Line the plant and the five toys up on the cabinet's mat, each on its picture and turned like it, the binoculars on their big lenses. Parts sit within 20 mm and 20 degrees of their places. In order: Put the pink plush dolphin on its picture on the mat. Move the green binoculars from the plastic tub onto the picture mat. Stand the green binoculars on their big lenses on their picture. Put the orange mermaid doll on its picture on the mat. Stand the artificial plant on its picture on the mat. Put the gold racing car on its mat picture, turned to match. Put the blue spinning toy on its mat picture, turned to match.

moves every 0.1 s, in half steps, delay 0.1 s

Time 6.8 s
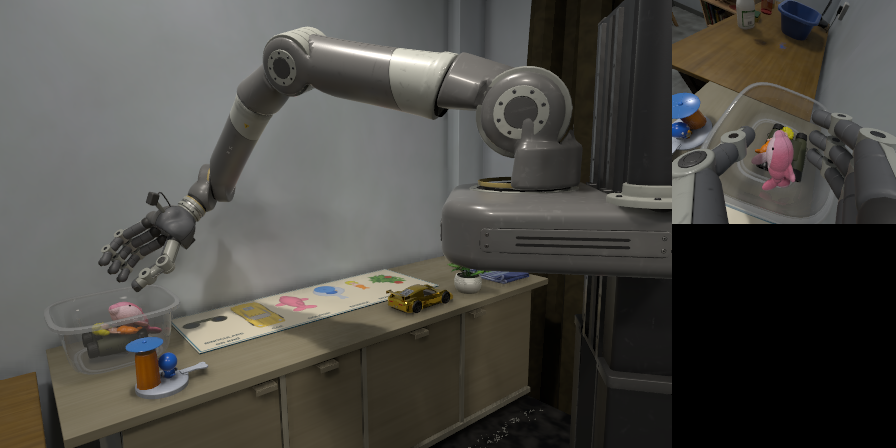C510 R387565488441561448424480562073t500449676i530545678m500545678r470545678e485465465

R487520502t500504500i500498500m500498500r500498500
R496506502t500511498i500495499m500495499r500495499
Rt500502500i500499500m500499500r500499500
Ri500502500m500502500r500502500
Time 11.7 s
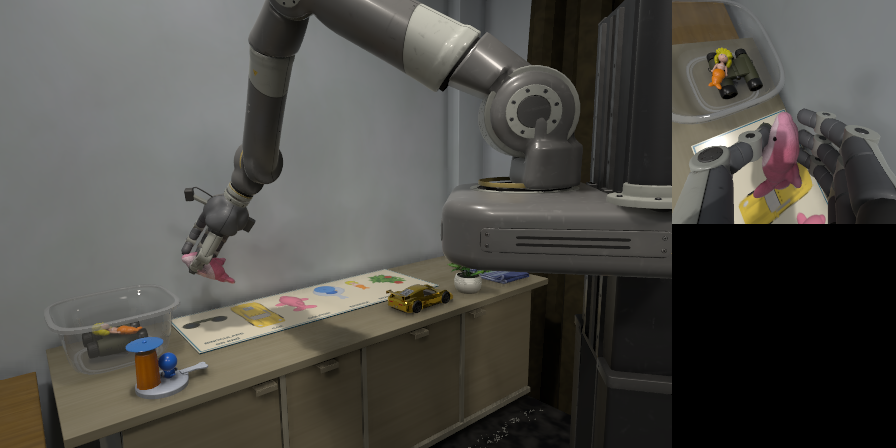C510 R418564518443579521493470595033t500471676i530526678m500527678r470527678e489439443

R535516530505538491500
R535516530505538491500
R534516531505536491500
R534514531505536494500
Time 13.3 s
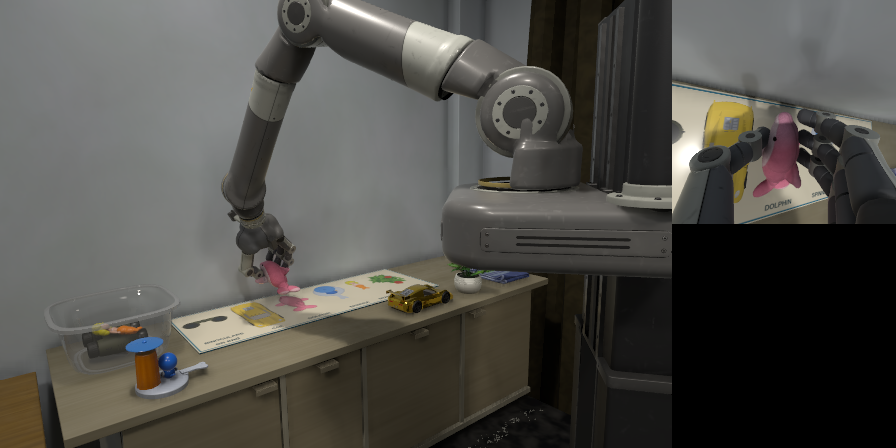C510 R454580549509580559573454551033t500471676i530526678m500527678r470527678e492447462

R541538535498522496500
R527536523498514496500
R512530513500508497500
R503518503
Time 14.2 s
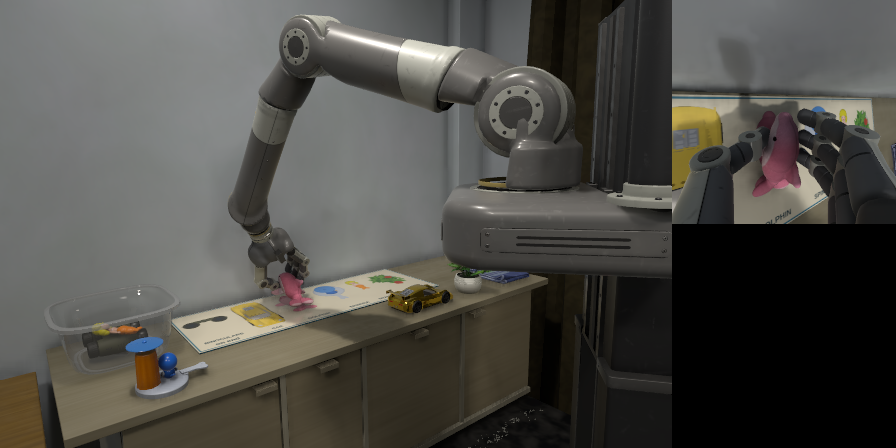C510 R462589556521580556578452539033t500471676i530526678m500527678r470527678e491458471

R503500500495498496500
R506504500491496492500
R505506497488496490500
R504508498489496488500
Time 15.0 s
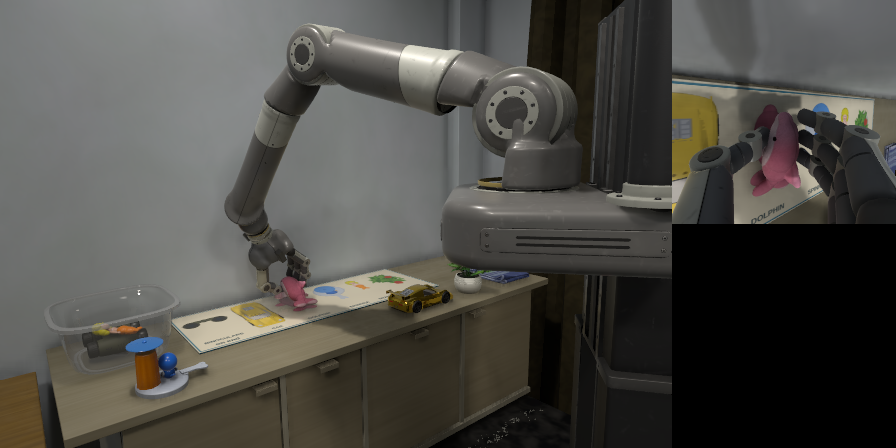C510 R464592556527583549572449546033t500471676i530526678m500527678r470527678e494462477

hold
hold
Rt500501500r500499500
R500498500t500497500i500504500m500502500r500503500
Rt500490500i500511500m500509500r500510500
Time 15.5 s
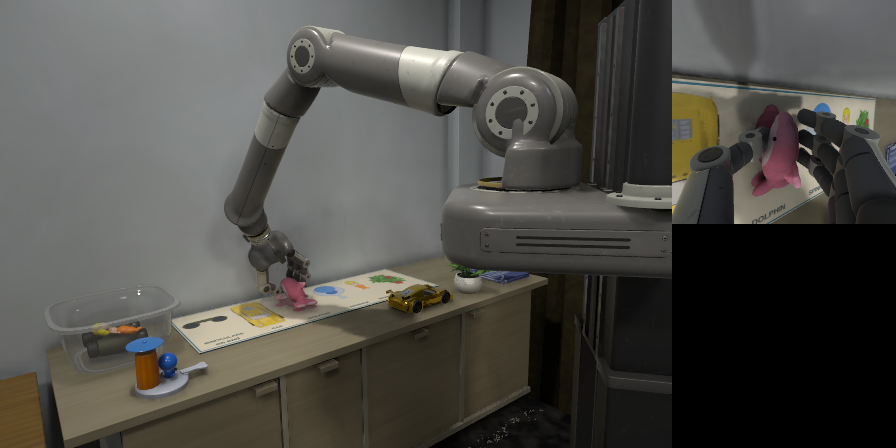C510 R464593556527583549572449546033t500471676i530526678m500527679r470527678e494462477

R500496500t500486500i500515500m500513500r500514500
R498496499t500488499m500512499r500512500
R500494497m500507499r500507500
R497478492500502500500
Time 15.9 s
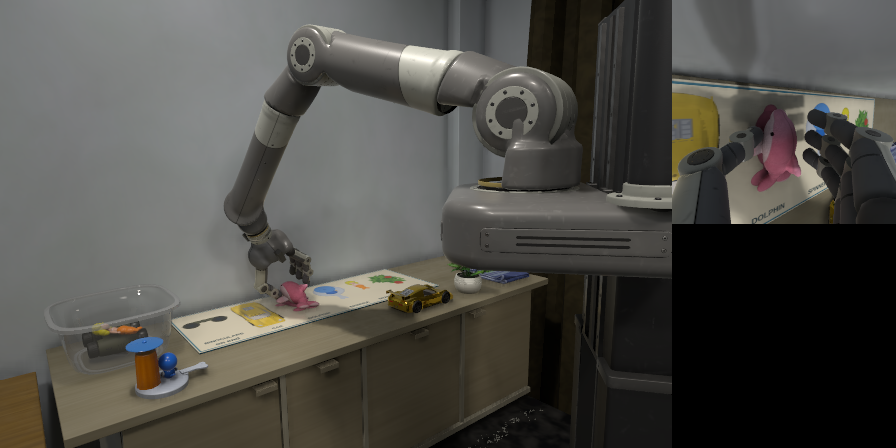C510 R464592555527583549572449546059t500458676i530540678m500540678r470540678e494462477

R491460482500506500500t500499500
R483448462496514499500e514468496
R475444440493522499500e525470511
R472450428489528501500e526480519
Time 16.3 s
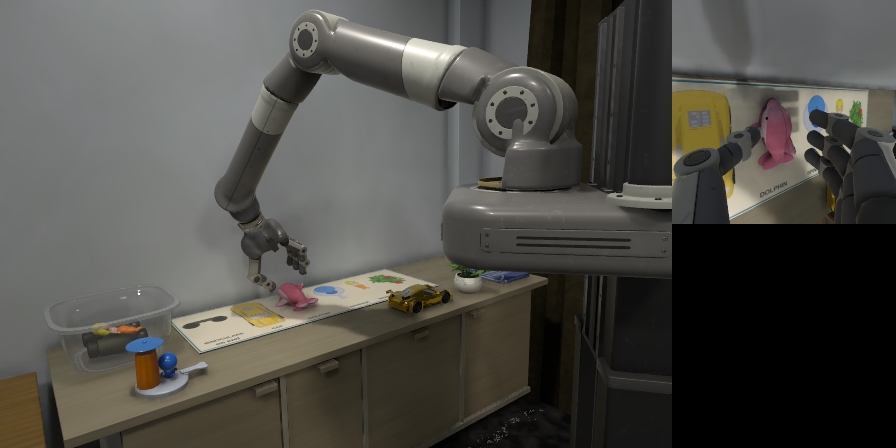C510 R461583549530584546576450542063t500456676i530541678m500542678r470542678e495456476

R470460424487534502500e520496523
R471470426487536502500e515510526
R475478431486536501500e512518523
R476482435486536504500e510520525
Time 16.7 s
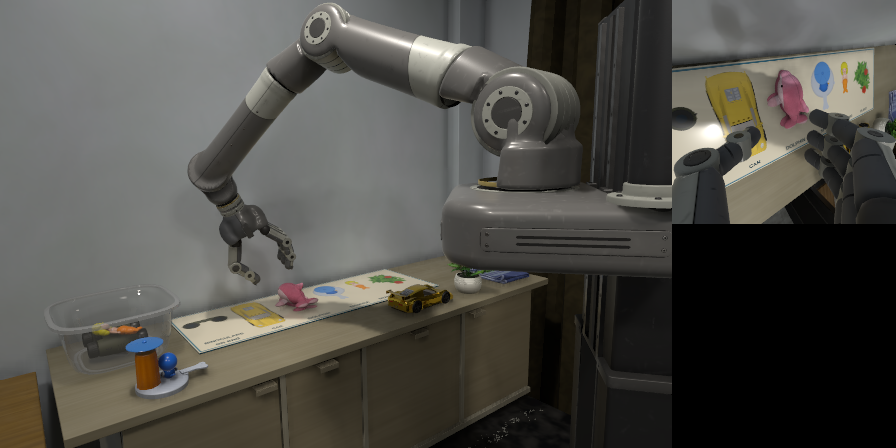C510 R454574532538588530585454526063t500456676i530541678m500542678r470542678e500454480

R478484439488536505500e514520527
R480486443486536507500e514520527
R480490443486536507500e515518526
R480490446488536508500e519518530
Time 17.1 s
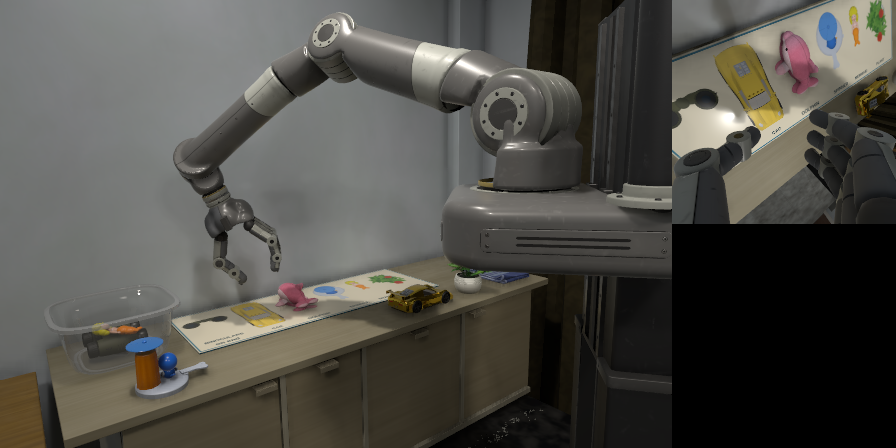C510 R450571518539591511591460506063t500456676i530541678m500542678r470542678e503457485

R480492446488536508500e527524536
R480492449489536509500e531524537
R478490452491536511500e527518531
R473492451491534511500e522516524
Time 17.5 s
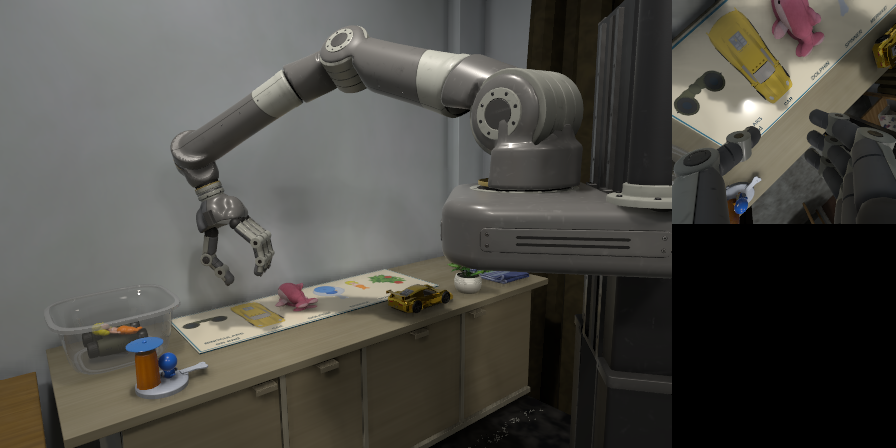C510 R445569506533594494593466483063t500456676i530541678m500542678r470542678e508461492

R471492451491534511500e519514521
R470492456492536509500e517510517
R468492457492536509500e512508513
R463494458494536510500e514514514
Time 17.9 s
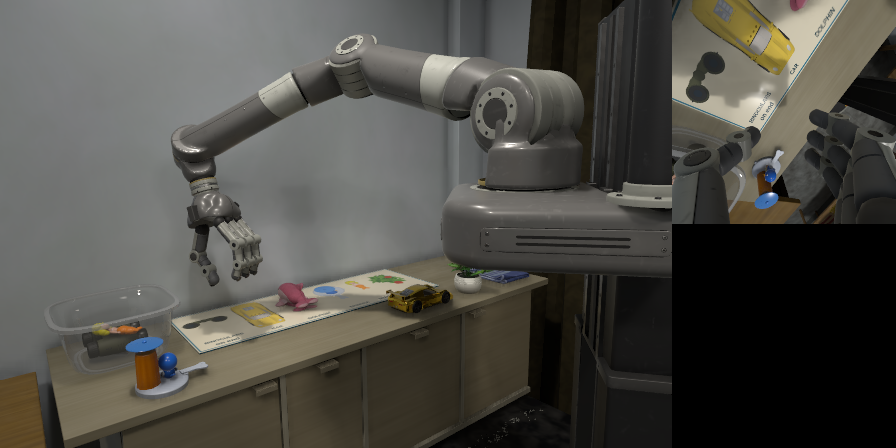C510 R438567496523596481587472460063t500456676i530541678m500542678r470542678e513464496

R459494462494536510500e516524519
R456494468495534509500e513532519
R452494470495534509500e507534516
R447498473497536510500e505538515
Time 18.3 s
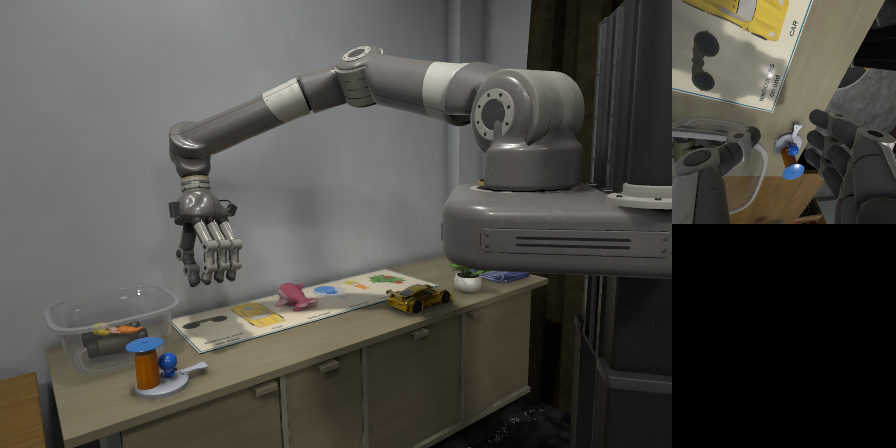C510 R428566487510596473575475439063t500456676i530541678m500542678r470542678e515468499

R444498479498536509500e504540511
R442498485498536509500e496534505
R438500489498536509500e493518496
R434500494499536510500
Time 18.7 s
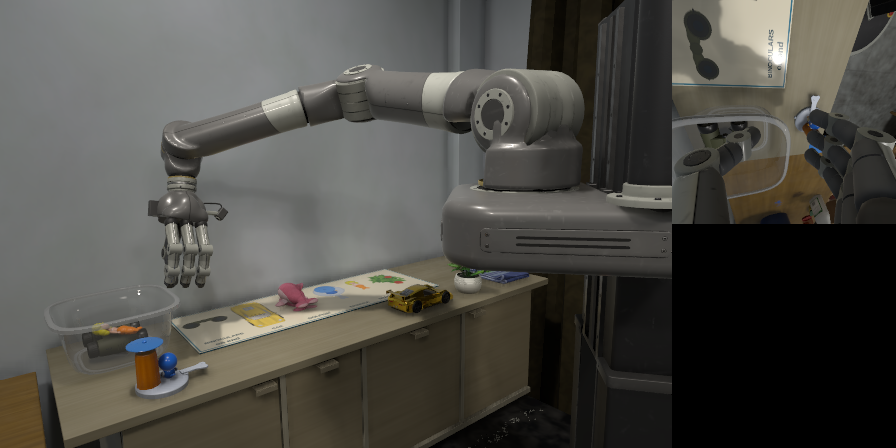C510 R415565483495596471556478420063t500456676i530541678m500542678r470542678e515476501

R433502498499536510500
R429506503501536511500
R424508503502536510500
R418514504504534511500
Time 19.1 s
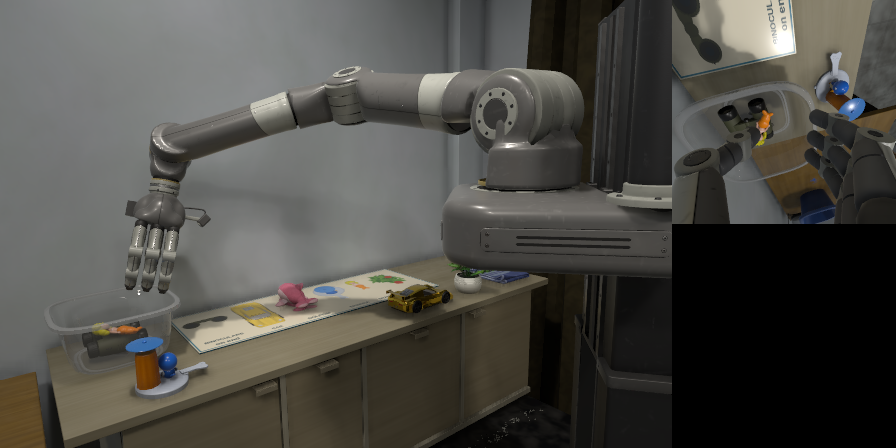C510 R399566483481595474533481408063t500456676i530541678m500542678r470542678e509478498

R412522501504534511500
R419534502505532510500
R429542500506526508500
R452542498505516507500
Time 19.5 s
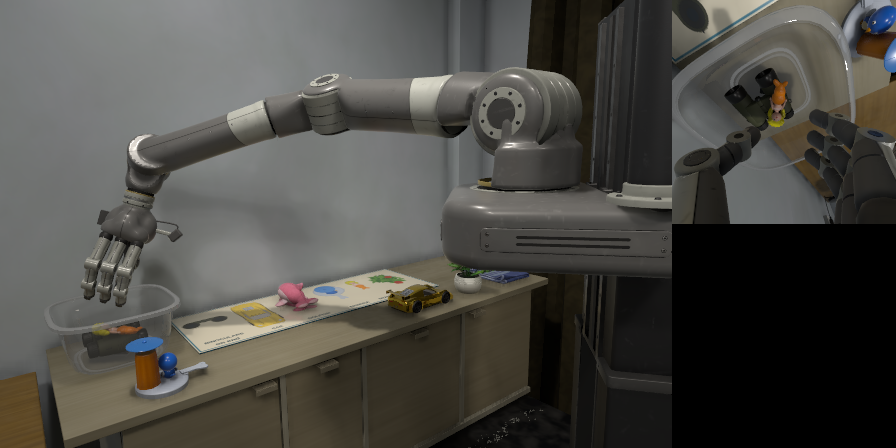C510 R381572483470594482510484402063t500456676i530541678m500542678r470542678e498482489

R473538498503510505500
R490522502
hold
hold
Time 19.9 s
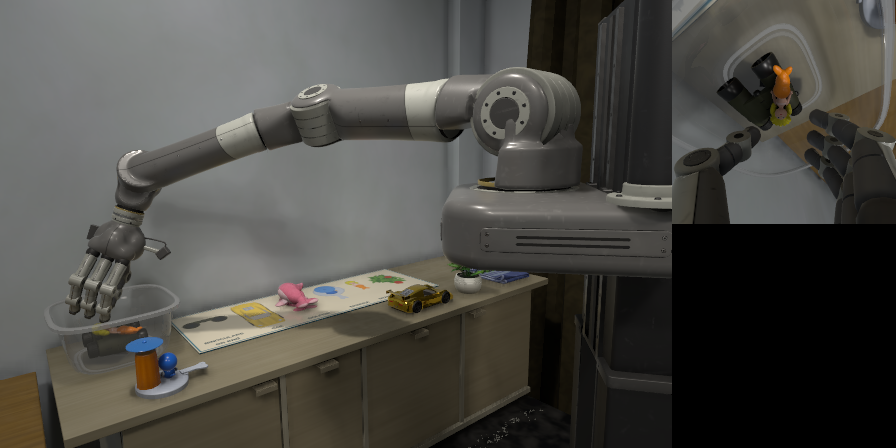C510 R375578483467593485504486401063t500456676i530541678m500542678r470542678e493488484

hold
R498516499t500504500i500496500m500496500r500496500
R494530498t500505500i500495500r500495500
R493536496t500505500i500495500m500495500r500495500
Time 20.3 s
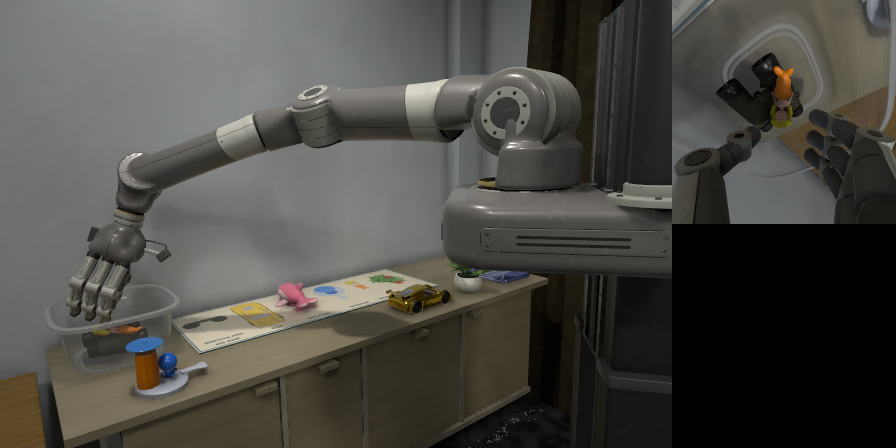C510 R375581483466593485504486401060t500457676i530540678m500540678r470540678e493488484

R494532498t500505500i500495500m500495500r500495500
R497528497t500502500i500499500m500499500r500499500
R496520499t500508498i500496499m500497499r500496499
R498510499t500502500i500499500m500499500r500498500
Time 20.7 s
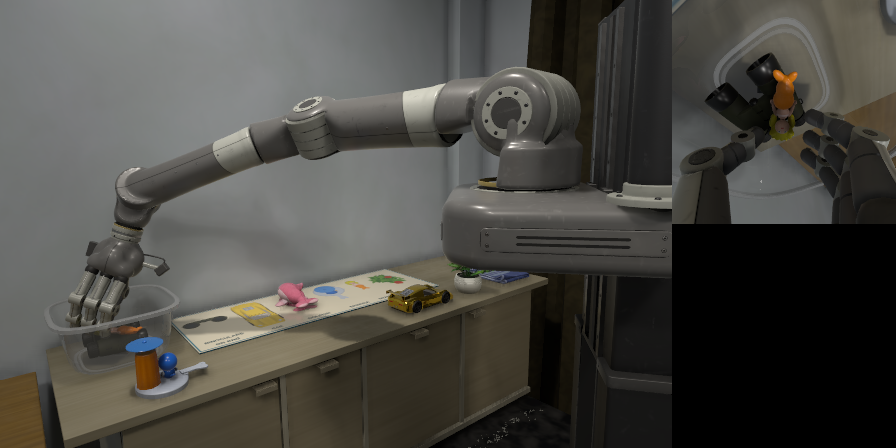C510 R374587483466593486504486401051t500462676i530535678m500536678r470536678e491494482

Rt500507499i500496500m500497500r500496500
Rt500510498i500494499m500494499r500494499
Rt500498501i500501500m500499500r500501500
Rr500502500
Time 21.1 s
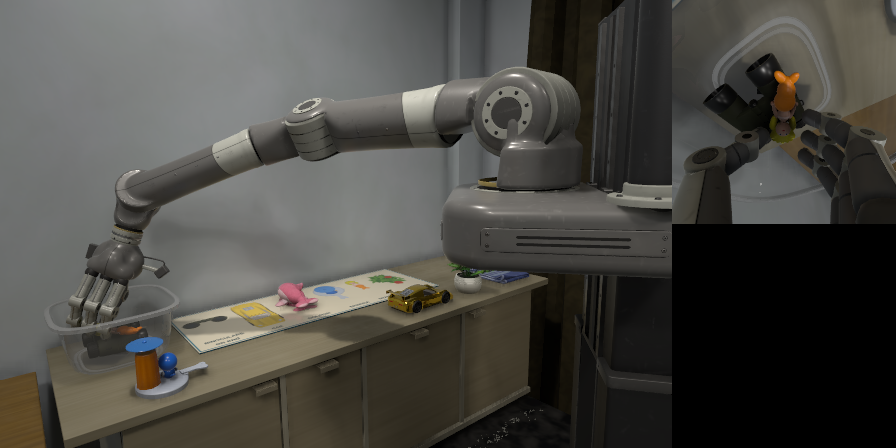C510 R374588482466593486504486401039t500470674i530531677m500532677r470531678e491494481

hold
Rt500495501
R499500502t500496501
Rt500495501
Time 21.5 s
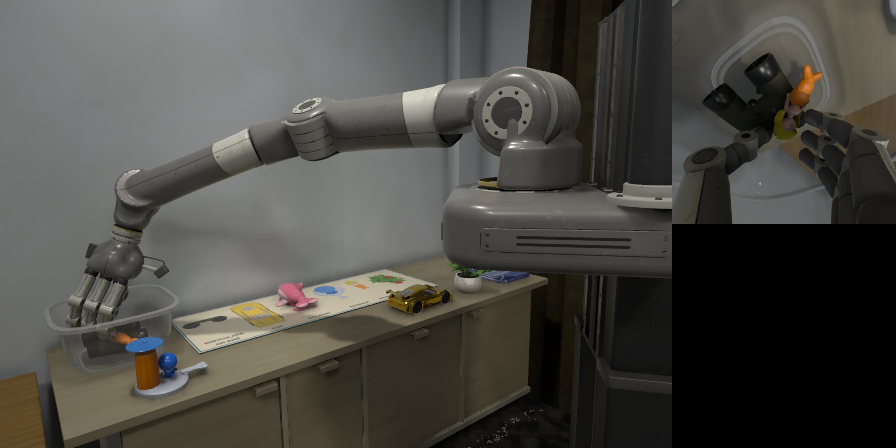C510 R374588482466593486504486401044t500466675i530534678m500533677r470533678e491494481

hold
hold
hold
Rt500502500i500497500m500498500r500497500
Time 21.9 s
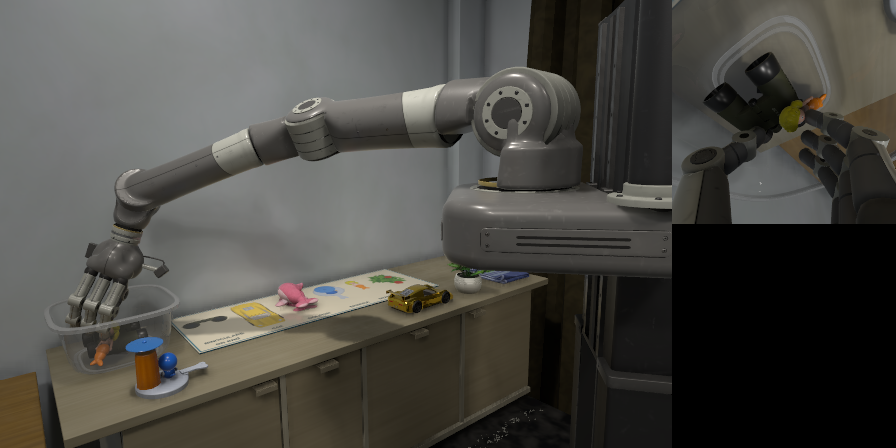C510 R373588482466593486504486401047t500463676i530534678m500533677r470533678e490494481

Rt500512500i500489500m500489500r500489500
Ri500489500r500489500
Rt500512500i500502500m500490500r500490500
Rt500499499i500501499m500504500r500503500
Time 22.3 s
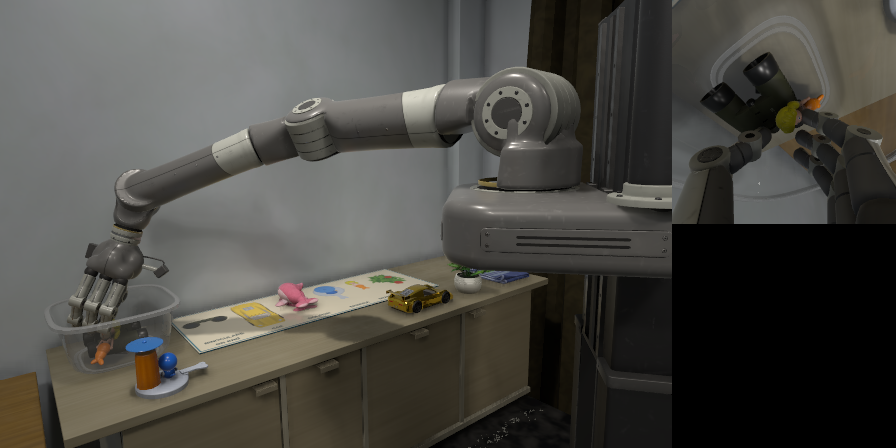C510 R373588482466593486504486401029t500473676i530528678m500524678r470524678e490494481

Rt500500498i500499499m500504500r500503499
Rt500510497i500488499m500495499r500495499
Rt500513497i500488499r500491499
Rt500510498r500493499
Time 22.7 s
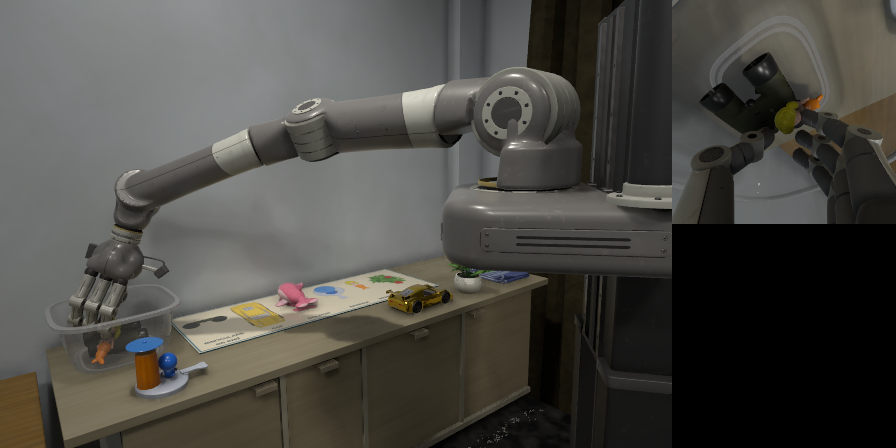C510 R373588482466593485504486401022t500478674i530526678m500523677r470522677e490494481

Rt500504499
Rt500497501i500498500m500500501r500501500
Ri500499500m500501501r500501501
Rt500498502i500498500m500500501r500500501
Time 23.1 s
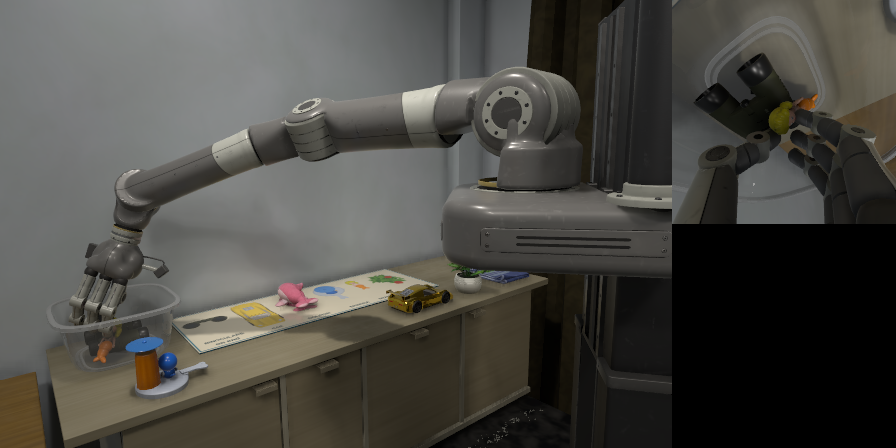C510 R373588482466593485504486401013t500483673i530521678m500519677r470518676e490494481

Rt500499501m500499500
Rt500496502i500498501m500501501r500501501
Rt500493501i500502500m500505500r500506500
R500500500t500485501i500512500m500513500r500514500
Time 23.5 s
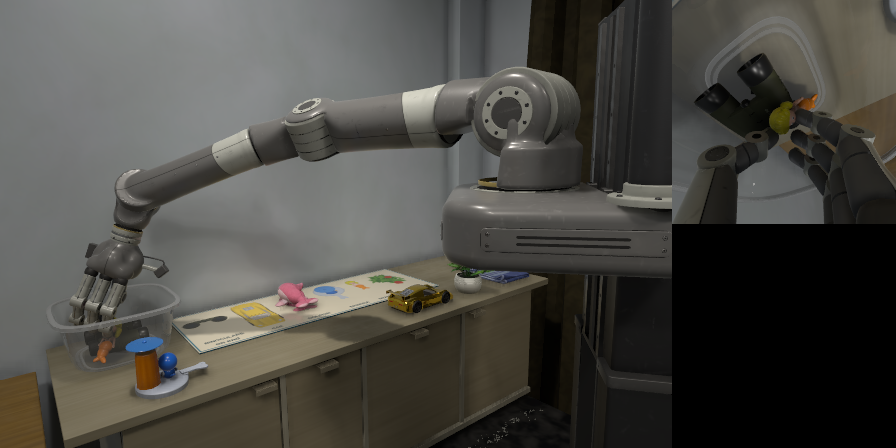C510 R374588482466593485504486401017t500480675i530522678m500520678r470519678e490494481

R500498500t500485500i500516499m500514500r500515500
R500496500t500488500
R500494500i500505500
hold
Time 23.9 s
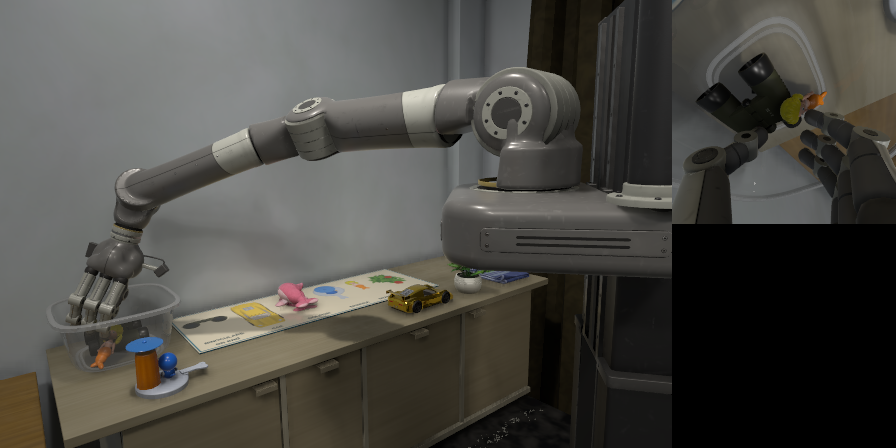C510 R374587483466593486504486401045t500465676i530536678m500533678r470534678e491494481

Ri500498500
hold
Ri500499500
hold
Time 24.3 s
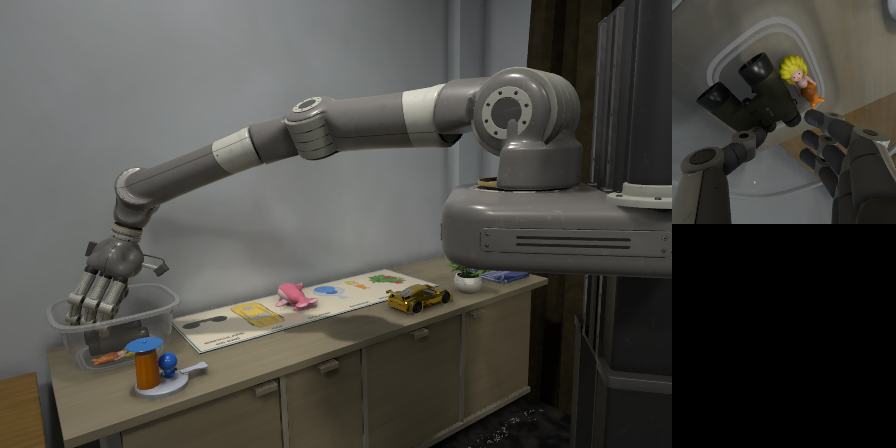C510 R373587483466593486504486401048t500463676i530535678m500534678r470535678e491494481

hold
hold
R501502498
hold
R500500500
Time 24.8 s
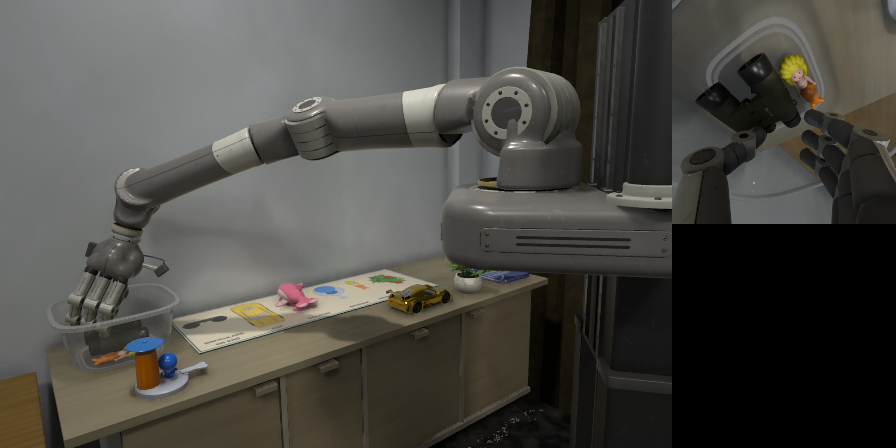C510 R374587482466593486504486401048t500463676i530535678m500534678r470535678e491494481

hold
hold
R503484500t500492500i500508500m500508500r500508500
R506468502503496500500t500484500i500516500m500517500r500516500
R505468504508486499500t500476500i500523500m500524500r500523500
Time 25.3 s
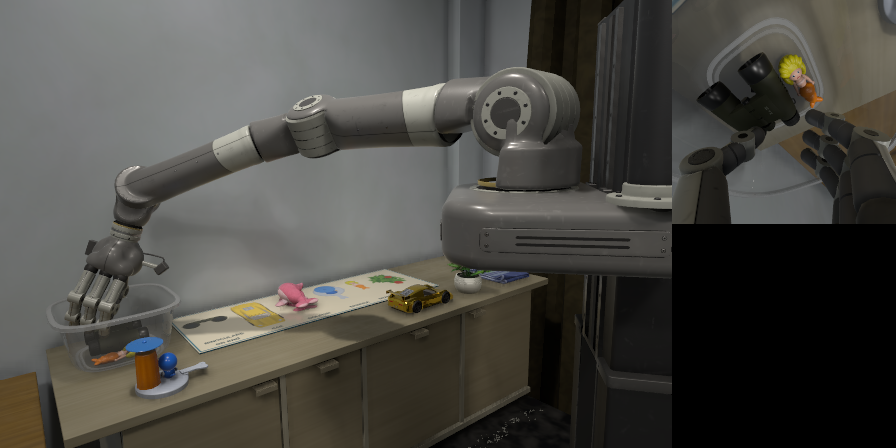C510 R374585482466593486505487401055t500460676i530538678m500538678r470538678e491493482

R502478501513476500500t500475500i500525500m500525500r500525500
R500484500516472500500
R502484501518470500500i500509500
R500484503518468500500t500495500
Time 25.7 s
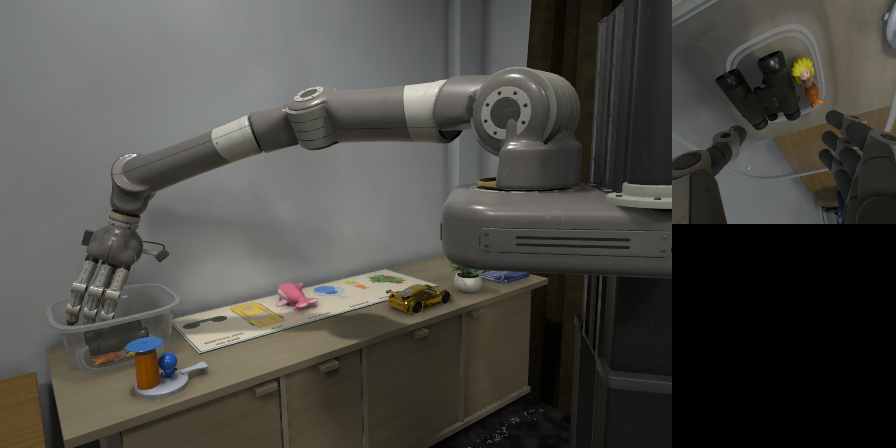C510 R374580483469594490523497403106t500435676i530564678m500564678r470564678e491489482

R499488502517466499500r500501500
R500490503517466496500
R500490503515468497500
R499490502517468499500
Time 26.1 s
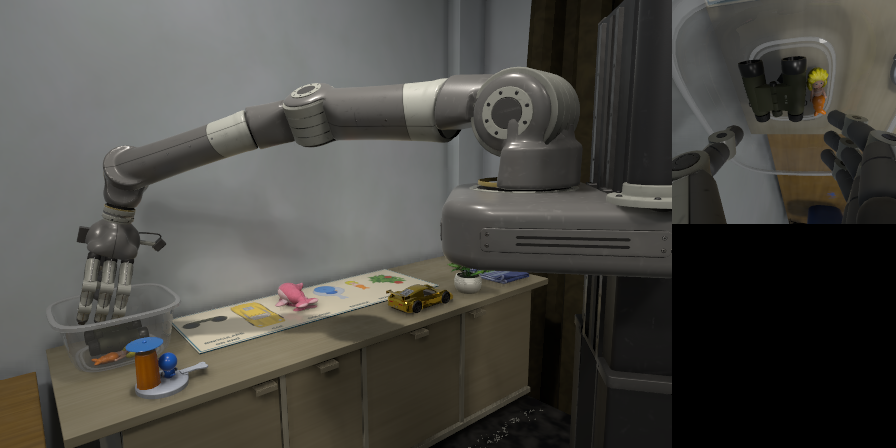C510 R375577484472596494547509412110t500432676i530566678m500566678r470566678e490488480

R499490504518468497500
R500494506517468496500
R502498507514468496500
R505502507514466496500
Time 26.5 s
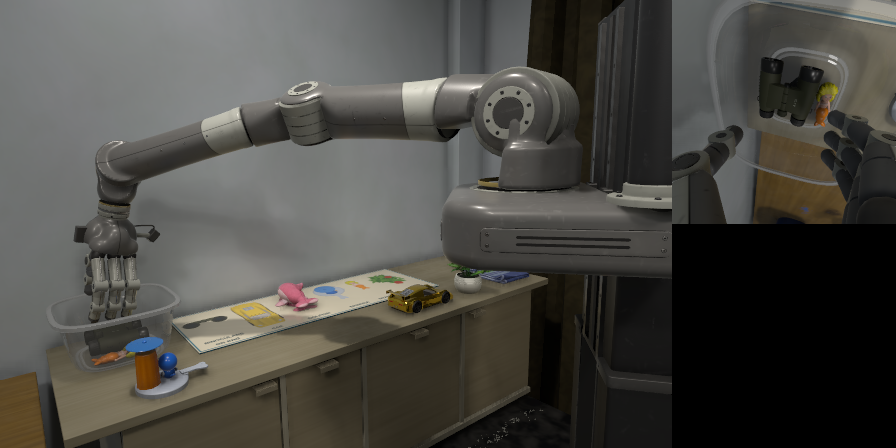C510 R375576485475597500568518429111t500432676i530566678m500566678r470566678e488487478

R505504507515466495500
R505504504515468495500e498508496
R505506504515468495500
R505506507515466495500
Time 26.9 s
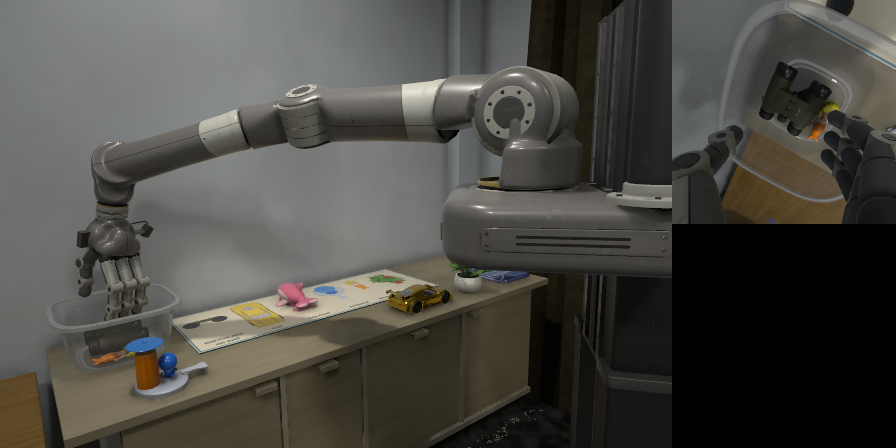C510 R376577486478597505585521451111t500432676i530566678m500566678r470566678e487488477

R505506504514466493500
R505506504514468493500
R503508503514468493500
R505508504512466492500
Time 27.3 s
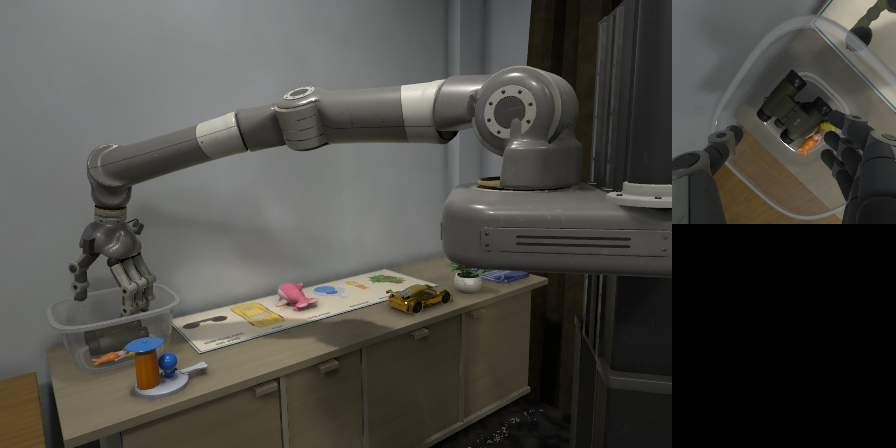C510 R377578488481598510595521478111t500432676i530566678m500566678r470566678e486489475

R506508502512466492500
R503508503513468490500
R505508504513468490500
R505510504511468491500
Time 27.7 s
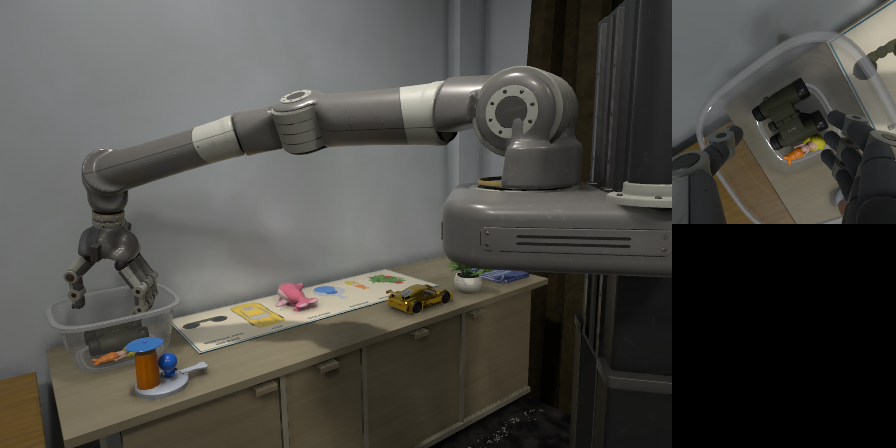C510 R378580488485598515599514505111t500432676i530566678m500566678r470566678e485491473

R505510504511466491500
R502510504512466489500
R503512503512468489500
R503514503510468488500
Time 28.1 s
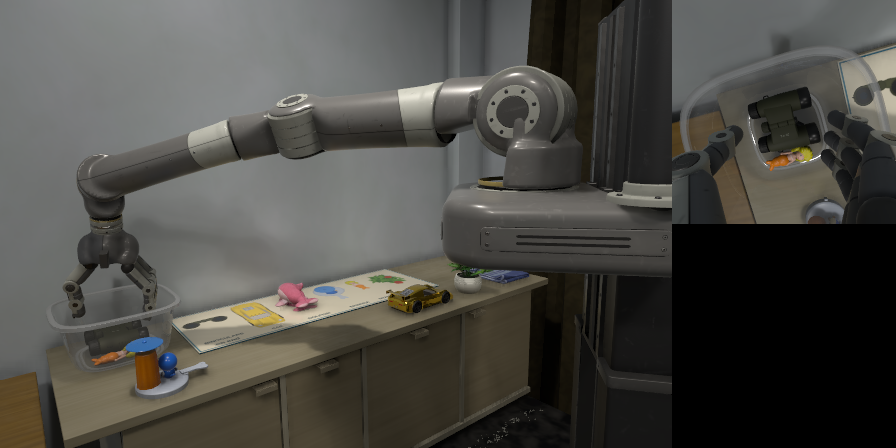C510 R379582489488597520595505532111t500432676i530566678m500566678r470566678e483493471

R503514505510468488500
R502514504508472491500
R502514501506480492500
R502508501504490495500
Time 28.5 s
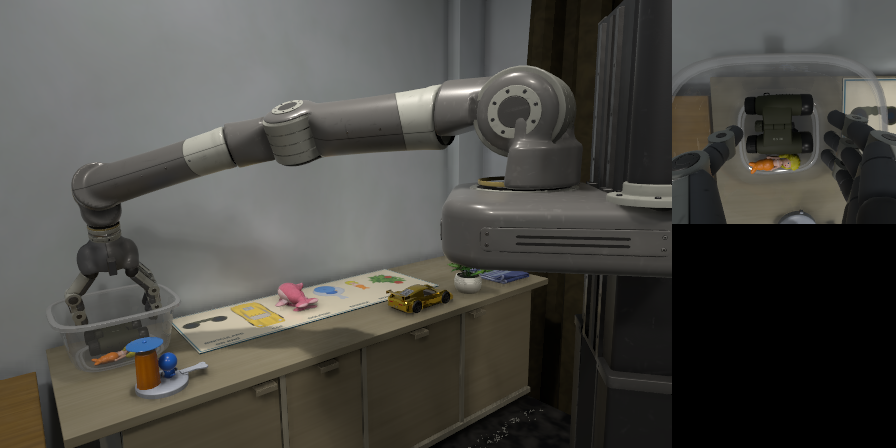C510 R379585490491597524585495552111t500432676i530566678m500566678r470566678e482496468

hold
hold
R500500500
hold
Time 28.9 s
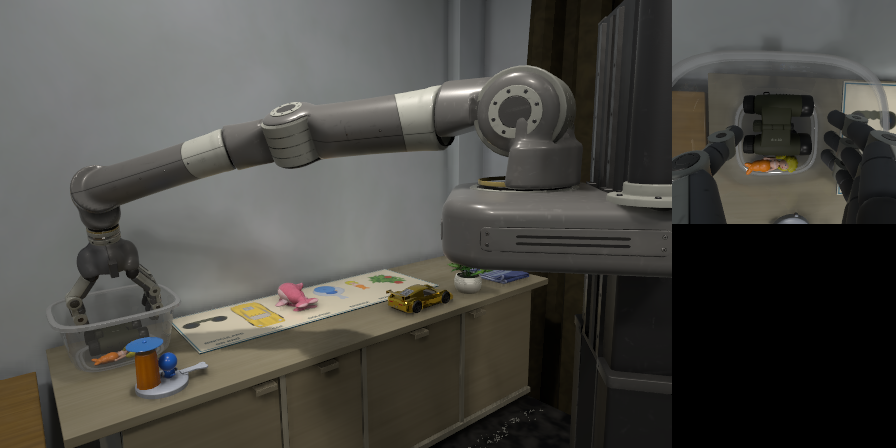C510 R379586490492596525583493555111t500432676i530566678m500566678r470566678e481497467

R499508502
R498520506
R498532506502498501500
R499538504
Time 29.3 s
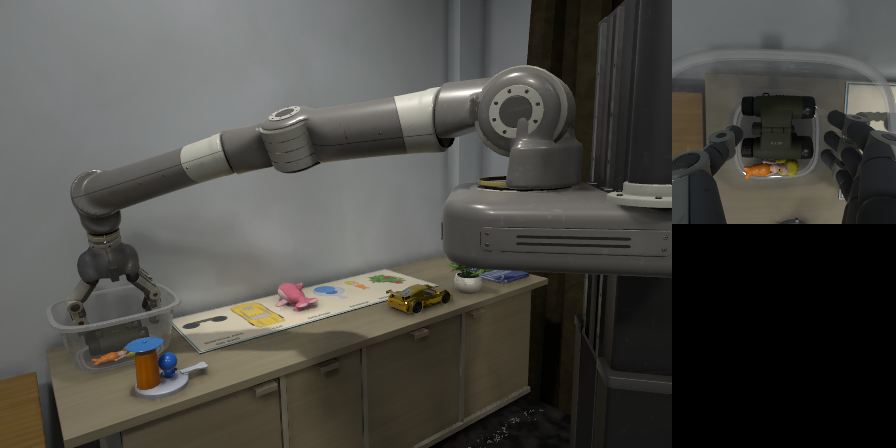C510 R379589491492596525583493555111t500432676i530566678m500566678r470566678e480499465

R499532504
R497524503
R499516502
hold
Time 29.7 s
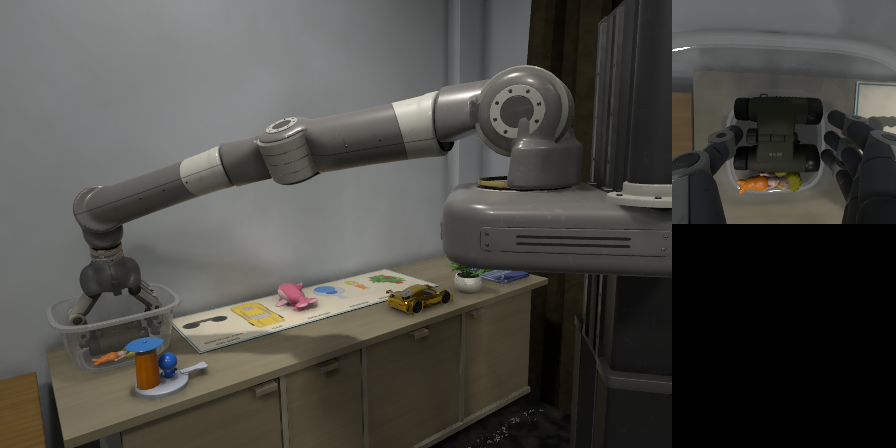C510 R379596492491596525583493555111t500432676i530566678m500566678r470566678e480504463

hold
R500500500
hold
hold
